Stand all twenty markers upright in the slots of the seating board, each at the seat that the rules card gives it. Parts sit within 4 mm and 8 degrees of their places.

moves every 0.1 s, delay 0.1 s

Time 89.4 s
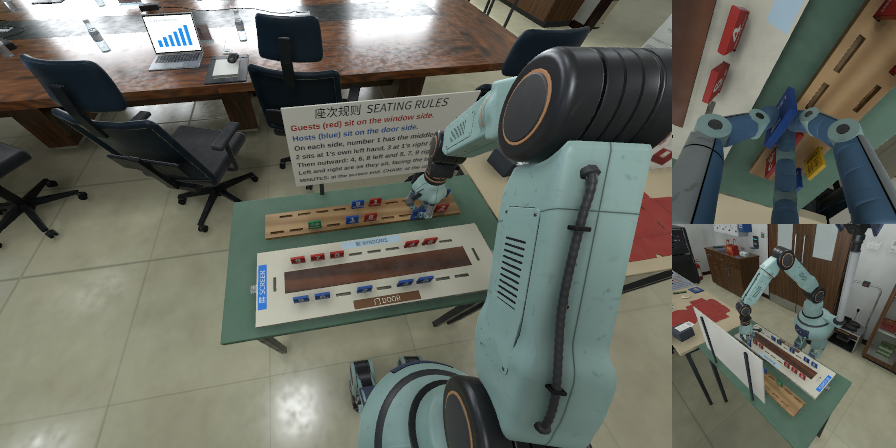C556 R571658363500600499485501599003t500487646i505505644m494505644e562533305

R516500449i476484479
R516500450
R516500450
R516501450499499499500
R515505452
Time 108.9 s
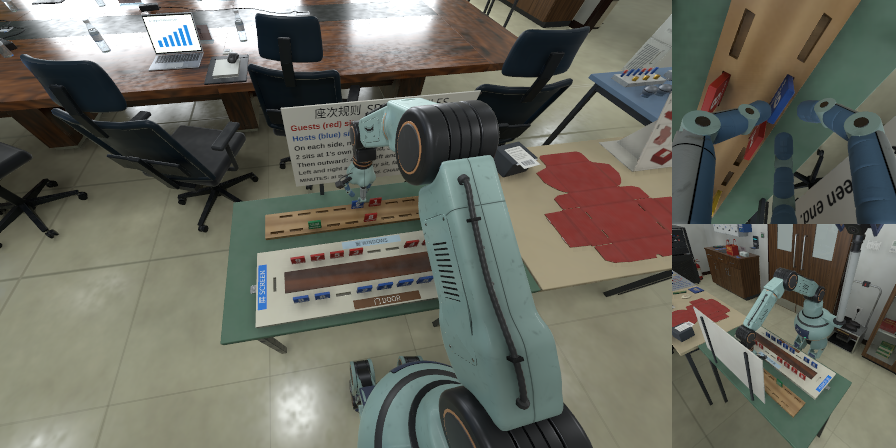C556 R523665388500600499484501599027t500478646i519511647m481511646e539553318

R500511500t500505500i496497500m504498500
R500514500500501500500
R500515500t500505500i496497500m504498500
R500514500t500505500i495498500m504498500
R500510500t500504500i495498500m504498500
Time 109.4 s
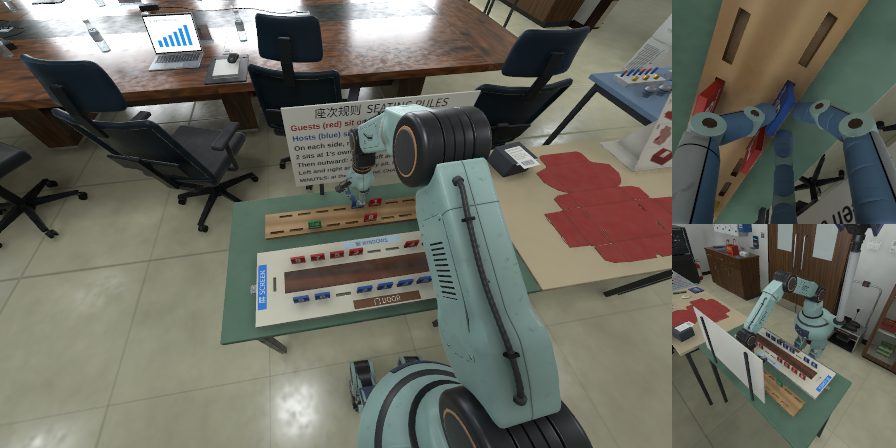C556 R523670388500600499485501599019t500483646i515508647m484509647e539556319

R500505500t500505500i495497500m504498500
R500502500t500499500i500499500m504497500
Rt500501499i499498499m501499499
Rt500510495i488492493m511493493
Rt500519490i478487485m520488486
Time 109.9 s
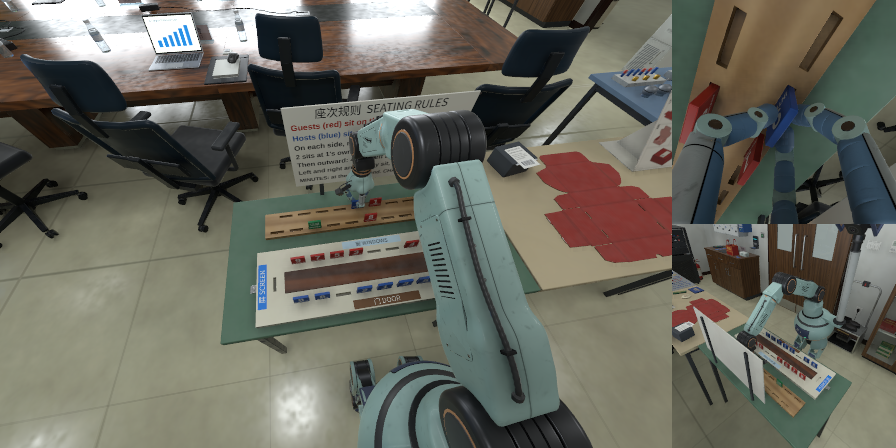C556 R523673388500600499485501599012t500485647i511507647m489507647e538558320

Rt500525485i473483478m525484480
R500497500i478484481m520485483
R500485500t500524485i479484482m519485484
R501473499t500523486i480484482
R508468493i478485481m521485482
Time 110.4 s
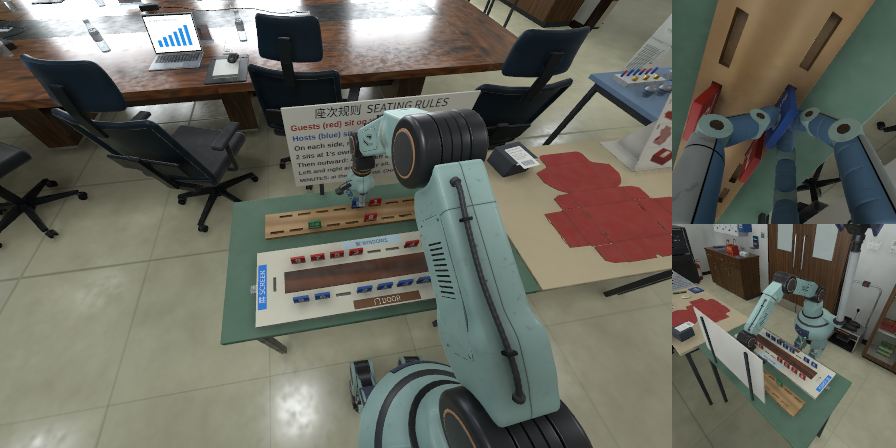C556 R523672388500600499485501599003t500488646i505506644m494506644e539556319

R516469486
R527479477
R537490469
R541498465
R542500464
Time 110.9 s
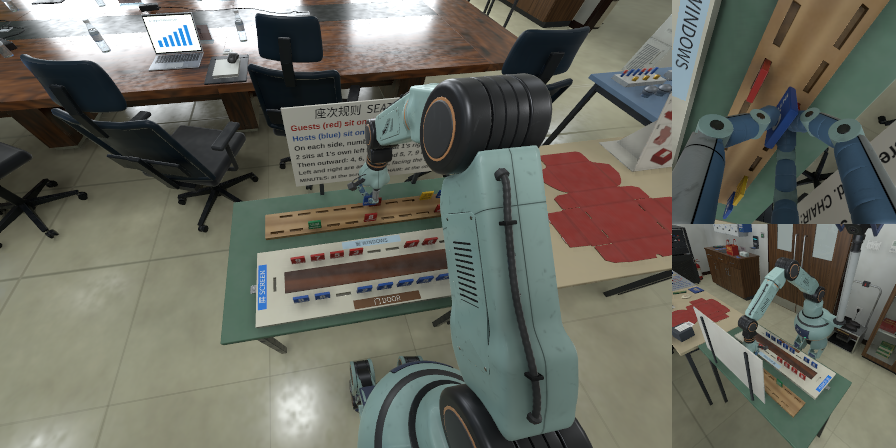C556 R532658380500600500485500599003t500488646i505506644m494506644e545541311

R541500464
R541500465
R542500464
R542500464
R542500464t500522487m521486483
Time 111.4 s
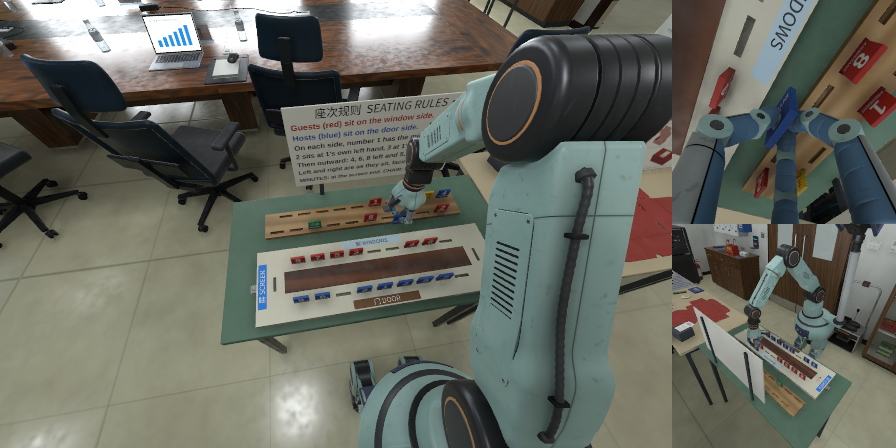C556 R557658359500600500485500599003t500488646i505506644m494506644e556529302

R542500464499500499500
R541500464
R541500465
R542500464
R542501464
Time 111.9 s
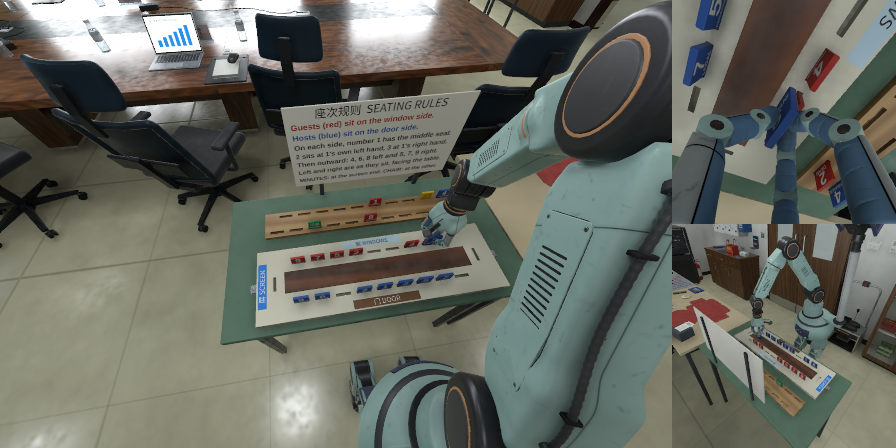C556 R577658341500600500485500599003t500488646i505506644m494506644e566523293

R540504466
R536508469
R525514478499499499500
R514519488
R506514496
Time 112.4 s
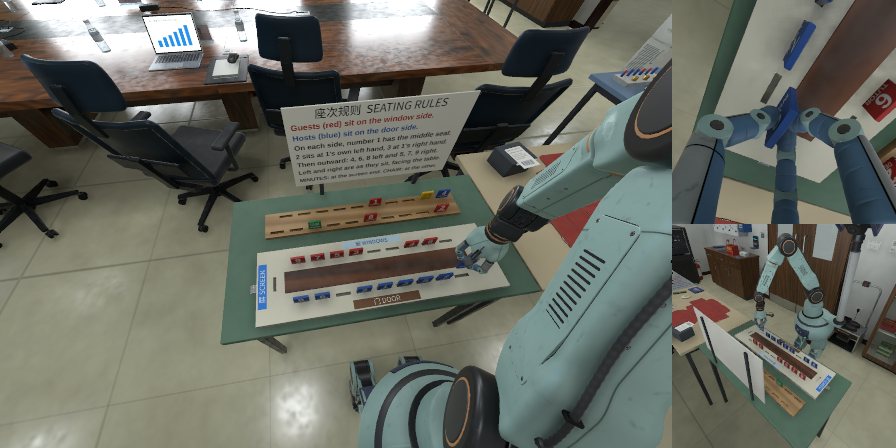C556 R599661322500600499485501599003t500488646i505506644m494506644e576522289

hold
hold
hold
R499505498
R499510497
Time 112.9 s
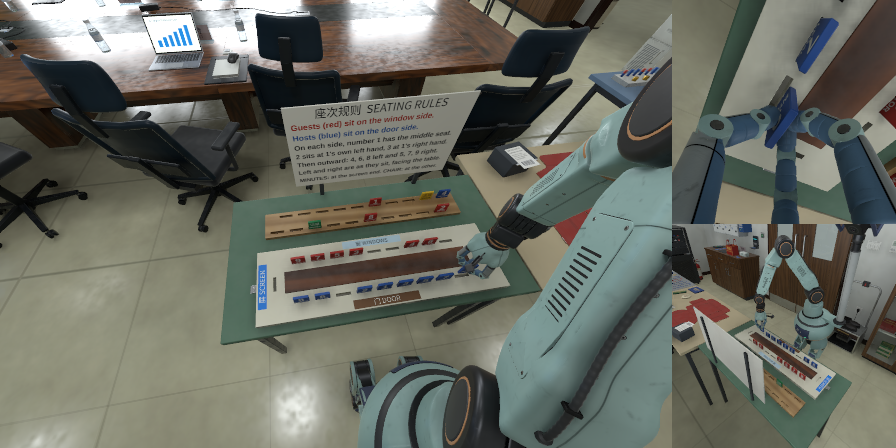C556 R600665321500600499484501599003t500488646i505506644m494506644e578524291

R500512497
R500511499
R500510500
R500508500
R500508500
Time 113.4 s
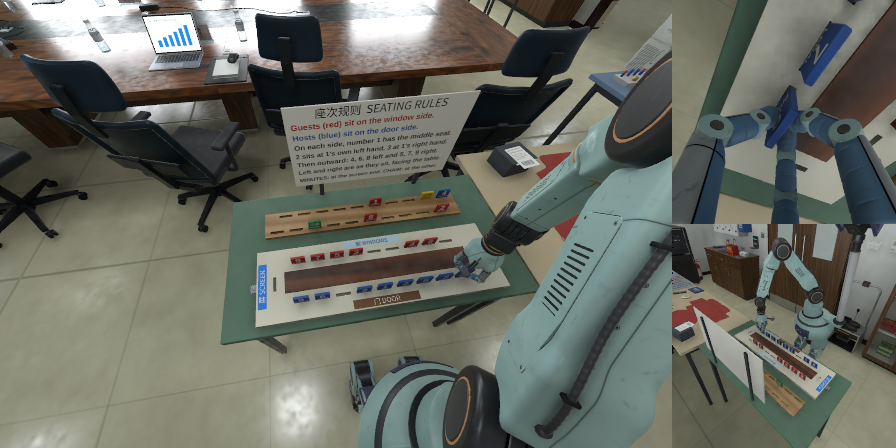C556 R600670320500600499484501599003t500488646i505506644m494506644e580527294

R500508500t500521487i479484482m520486483
R500505500
hold
hold
Rt500511494i488491491m511492492
